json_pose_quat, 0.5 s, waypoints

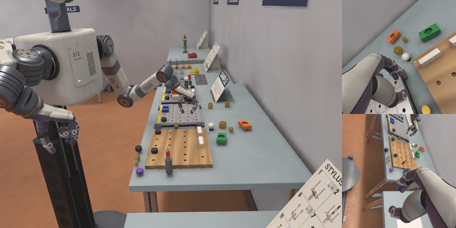R 295 -381 255, 0 0 -100, 26 97 0, 39, tips 15 20 124, 24 74 126, 6 74 125, -10 40 66, -22 39 59. L 461 311 84, -1 -1 -100, -96 -28 1, 29, tips 15 -25 124, 23 -69 125, 6 -70 125, -10 -40 66, -21 -39 59. Base. Camera 792 -872 589, -31 87 -39, 95 31 -5
{"right": {"position": [0.295, -0.381, 0.255], "rotation": [0.002, -0.129, -0.992, -0.002], "gripper": 0.039, "thumb": [0.015, 0.020, 0.124], "index": [0.024, 0.074, 0.126], "middle": [0.006, 0.074, 0.125], "ring": [-0.010, 0.040, 0.066], "little": [-0.022, 0.039, 0.059]}, "left": {"position": [0.461, 0.311, 0.084], "rotation": [0.004, 0.799, -0.601, -0.001], "gripper": 0.029, "thumb": [0.015, -0.025, 0.124], "index": [0.023, -0.069, 0.125], "middle": [0.006, -0.070, 0.125], "ring": [-0.010, -0.040, 0.066], "little": [-0.021, -0.039, 0.059]}, "base": [0.000, 0.000, 0.000]}

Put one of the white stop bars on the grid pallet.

{"right": {"position": [0.295, -0.381, 0.254], "rotation": [0.001, -0.129, -0.992, -0.002], "thumb": [0.015, 0.019, 0.124], "index": [0.023, 0.074, 0.126], "middle": [0.007, 0.074, 0.125], "little": [-0.021, 0.040, 0.059]}, "left": {"position": [0.537, 0.241, 0.070], "rotation": [0.005, 0.799, -0.601, 0.000], "gripper": 0.032, "thumb": [0.015, -0.023, 0.124], "index": [0.024, -0.070, 0.125], "middle": [0.006, -0.071, 0.125], "little": [-0.021, -0.039, 0.060]}}
